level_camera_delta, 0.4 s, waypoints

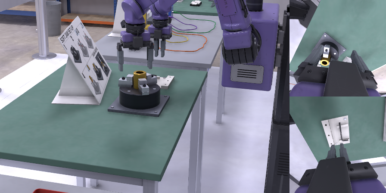R 70 577 2011, 0 100 0, -97 0 25, 17. L -29 504 1599, 0 100 1, -97 1 -26, 94. Base. Camera 708, 0 36 93, 100 -1 0

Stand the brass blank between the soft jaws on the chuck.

R501501503500500500500 L500499501498500501500 B500500500
